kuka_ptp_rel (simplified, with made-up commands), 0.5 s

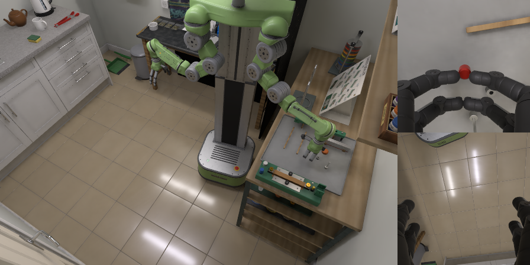R joints 101 -37 74 77 118 151 35, 21 -513 143, 0 0 -100, 95 -31 0, 126, tips 18 -74 147, 18 74 147, -18 74 147, -18 -74 147. L joints 58 -19 76 34 36 -112 -43, 300 548 54, 0 0 -100, -93 37 0, 10, tips 18 13 131, 18 -13 131, -18 -8 128, -18 7 128. Torso joints 787. Base. Camera 1269 261 1341, -57 -23 -79, -33 94 -4

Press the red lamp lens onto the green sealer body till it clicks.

R: PTP_REL {A1 0.02, A2 -0.05, A3 0.03, A4 0.03, A5 0.00, A6 0.01, A7 -0.03}
L: PTP_REL {A1 -5.69, A2 13.03, A3 -0.30, A4 -13.61, A5 -0.68, A6 1.64, A7 47.00}
L: GRIP(0.0)
